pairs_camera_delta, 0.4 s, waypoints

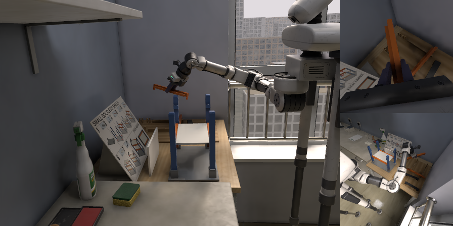R -2 -126 1557, -50 63 59, 67 -15 73, 24. Base. Camera 579, -5 -96 -28

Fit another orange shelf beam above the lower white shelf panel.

position x=+3 y=-33 z=-94 rotation rx=+0.9 ry=-24.8 rz=-7.0 grip=-11 | base forward=+0 left=+0 turn_left=+0.0
